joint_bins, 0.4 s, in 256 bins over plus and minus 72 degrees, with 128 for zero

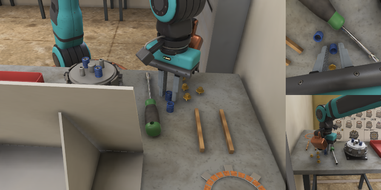R joints -35 6 108 0 66 -110, 575 362 21, 0 0 -100, -56 -83 0, 24. Camera 1064 285 391, -79 2 -61, 3 100 0

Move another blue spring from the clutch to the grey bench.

129 125 122 128 136 160 56
